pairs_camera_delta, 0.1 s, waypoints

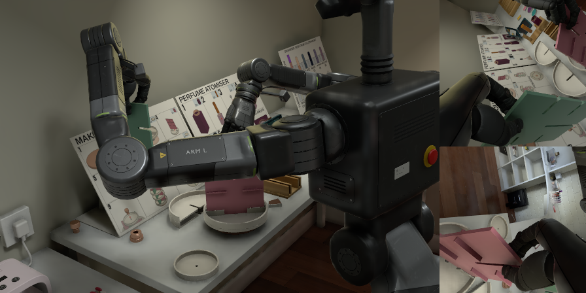R 35 13 1373, -37 85 37, 1 40 -91, 5, tips 16 37 124, 23 57 125, 7 57 125, -10 43 56, -22 42 51. L -216 -92 1267, -21 81 55, -61 33 -72, 1, tips 15 -37 124, 23 -53 125, 6 -53 125, -10 -43 55, -22 -42 51. Base. Camera 1524, -6 -93 -37

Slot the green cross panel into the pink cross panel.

R: position x=+0 y=+1 z=+0 grip=+18 thumb thumb_x=+0 thumb_y=-10 thumb_z=+0 index index_x=+0 index_y=+10 index_z=+0 middle middle_x=+0 middle_y=+9 middle_z=+0 ring ring_x=+0 ring_y=-2 ring_z=+3 little little_x=+1 little_y=-2 little_z=+2 | L: position x=+0 y=+0 z=-1 rotation rx=-0.2 ry=-0.2 rz=-0.2 grip=-1 thumb thumb_x=+1 thumb_y=-16 thumb_z=-6 index index_x=-1 index_y=+9 index_z=-4 middle middle_x=-1 middle_y=+8 middle_z=-4 ring ring_x=+0 ring_y=+0 ring_z=+0 little little_x=+0 little_y=+0 little_z=+0 | base forward=+0 left=+0 turn_left=+0.0
